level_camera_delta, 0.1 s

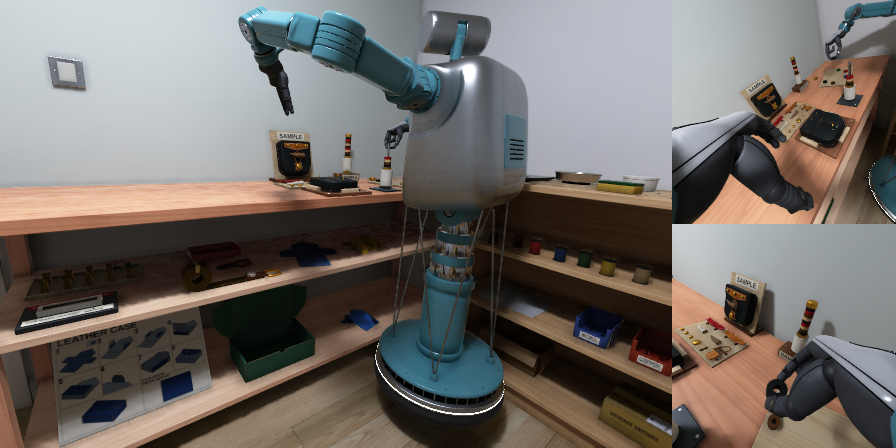R 266 -17 1554, -29 87 -40, -77 3 63, 15, tips 15 23 124, 16 63 126, 6 45 63. L -145 -105 975, 34 94 5, 13 0 -99, 81, tips 15 1 124, 21 -95 126, 5 -95 125. Base. Camera 996, 1 24 97, 100 -5 0

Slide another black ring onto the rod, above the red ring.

R493481449498486499485t501514497i502486496m500500500 L500500500500500500499t500500500i500499500 B500500500
